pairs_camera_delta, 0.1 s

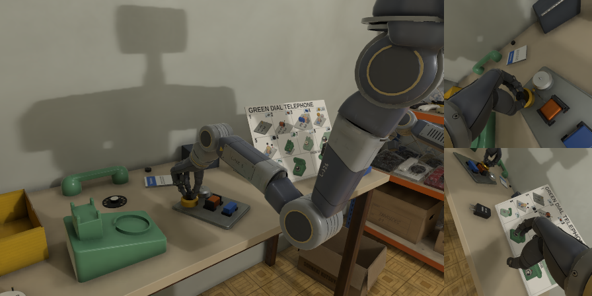R 391 46 1033, -25 77 59, -92 -39 11, 63, tips 14 7 125, 24 85 125, 6 86 126, -9 40 66, -21 39 59. L -96 133 902, -6 94 34, 71 27 -65, 15, tips 16 -31 124, 24 -61 125, 5 -61 124, -10 -41 57, -21 -41 52. Base. Camera 489, 5 -94 -34

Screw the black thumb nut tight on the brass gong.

R: position x=+0 y=+0 z=+0 grip=+1 thumb thumb_x=+0 thumb_y=+0 thumb_z=+0 index index_x=+0 index_y=+1 index_z=+0 middle middle_x=+0 middle_y=+0 middle_z=+0 ring ring_x=+0 ring_y=+0 ring_z=+0 little little_x=+1 little_y=+1 little_z=+0 | L: position x=-1 y=+7 z=+2 rotation rx=-0.4 ry=+5.7 rz=+1.8 grip=-15 thumb thumb_x=+3 thumb_y=-30 thumb_z=-12 index index_x=-3 index_y=+15 index_z=-6 middle middle_x=+0 middle_y=+12 middle_z=-5 ring ring_x=-1 ring_y=-1 ring_z=+0 little little_x=+0 little_y=-1 little_z=-1 | base forward=+0 left=+0 turn_left=+0.0
